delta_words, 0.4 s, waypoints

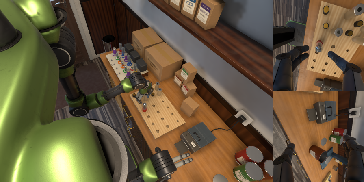R 177 789 135, 64 73 24, 69 -68 26, 126, tips 0 -75 146, 12 74 147, -12 74 147. L 35 834 546, -5 100 -3, 80 6 59, 50, tips 0 34 145, 12 -33 146, -12 -34 146. Base. Camera 996, -2 81 59, 100 2 0

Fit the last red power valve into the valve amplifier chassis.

R right 0i500500500m500500500 L right 6 down 21 near 12 cw 2 open 1t500500500i500500500m500499500
